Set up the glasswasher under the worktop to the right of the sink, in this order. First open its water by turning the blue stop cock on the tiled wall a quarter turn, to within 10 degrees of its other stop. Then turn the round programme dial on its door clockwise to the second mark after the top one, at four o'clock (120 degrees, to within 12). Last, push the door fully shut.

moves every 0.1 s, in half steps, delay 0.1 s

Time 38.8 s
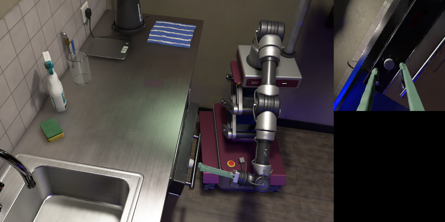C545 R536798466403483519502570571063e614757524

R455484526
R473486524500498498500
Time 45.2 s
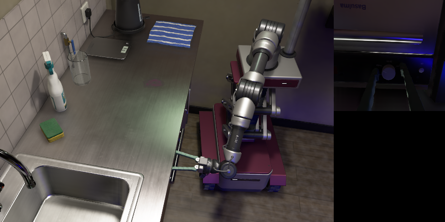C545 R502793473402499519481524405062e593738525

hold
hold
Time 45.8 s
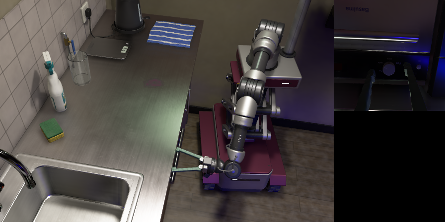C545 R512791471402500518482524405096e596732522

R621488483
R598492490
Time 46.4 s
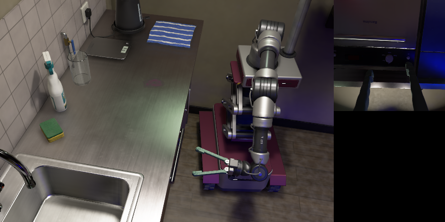C545 R532790467402500518483524405096e607728519

hold
hold
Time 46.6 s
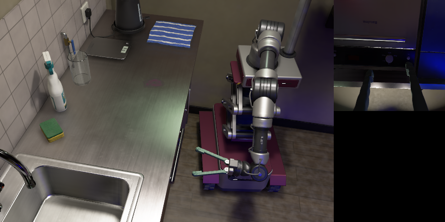C545 R532790467402500518482524405096e607728519

R499496504
R498496502
hold
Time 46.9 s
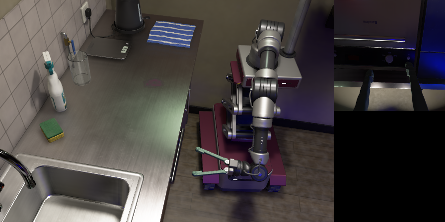C545 R532790467402500518482524405096e607729519

hold
hold
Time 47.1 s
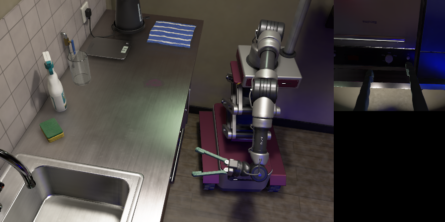C545 R532790467402500518482524405096e607729519

hold
hold
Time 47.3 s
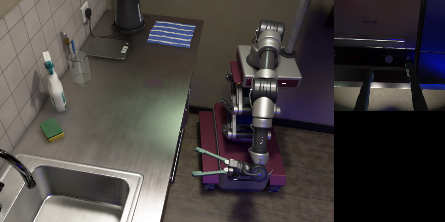C545 R532790467402500518482524405096e607729519

hold
hold
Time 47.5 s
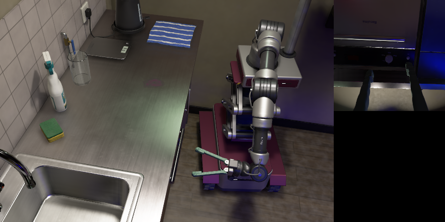C545 R532790467402500518482524405096e607729519

hold
hold
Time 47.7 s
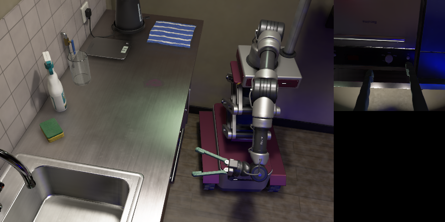C545 R532790467402500518482524405096e607729519

done
